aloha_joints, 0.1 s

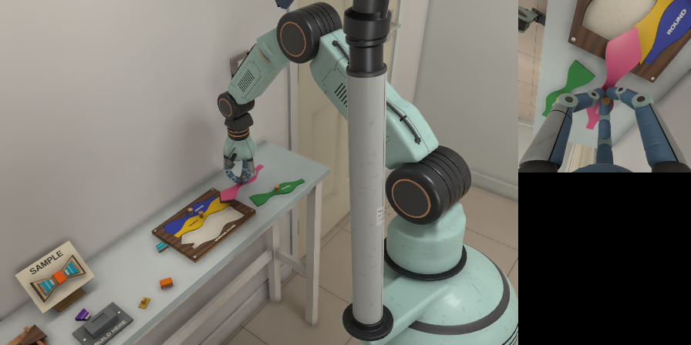R joints -8 42 93 -2 38 0, 529 77 66, 1 0 -100, 99 17 1, 5, tips 0 -8 146, 10 5 146, -11 6 146. Torso joints 291. Base. Camera -444 655 927, 67 -44 -60, -58 -81 -5
[-0.141, 0.728, 1.615, -0.033, 0.670, -0.002, 0.04, 0.000, -0.008, 0.146, 0.010, 0.005, 0.146, -0.011, 0.006, 0.146, 0.291, 0.000, 0.000, 0.000]

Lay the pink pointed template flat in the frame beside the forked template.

[-0.229, 0.716, 1.647, -0.037, 0.656, 0.116, 0.03, 0.000, 0.007, 0.137, -0.010, -0.006, 0.132, 0.010, -0.005, 0.132, 0.291, 0.000, 0.000, 0.000]
